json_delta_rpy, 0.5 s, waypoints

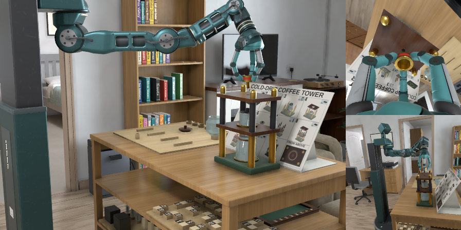R 544 -428 1140, 0 0 -100, 0 100 0, 35, tips 0 -24 152, 23 13 152, -23 14 152. Base. Camera -512 -1496 1273, 56 81 -18, 82 -57 -1

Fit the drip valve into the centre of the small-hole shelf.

{"arm": {"position": {"x": -0.7, "y": -0.6, "z": -6.4}, "grip": 0.14, "thumb": {"thumb_x": 0.0, "thumb_y": 18.6, "thumb_z": -8.3}, "index": {"index_x": -25.0, "index_y": -11.0, "index_z": -13.0}, "middle": {"middle_x": 25.0, "middle_y": -12.0, "middle_z": -13.0}}}
